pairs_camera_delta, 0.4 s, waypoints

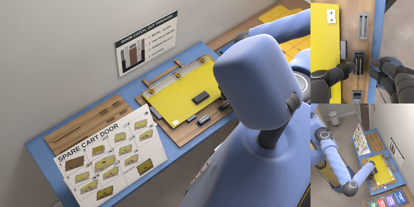R 355 -13 1666, 0 59 81, 61 64 -47, 31, tips 0 -28 176, 15 26 177, -15 26 178. Base. Camera 1402, 1 -58 -81

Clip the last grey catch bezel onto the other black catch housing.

position x=+70 y=-38 z=+32 rotation rx=+0.3 ry=+0.0 rz=+0.1 grip=+1 thumb thumb_x=+0 thumb_y=+0 thumb_z=+0 index index_x=+0 index_y=+1 index_z=+1 middle middle_x=+0 middle_y=+0 middle_z=+0 | base forward=+0 left=+0 turn_left=+0.0
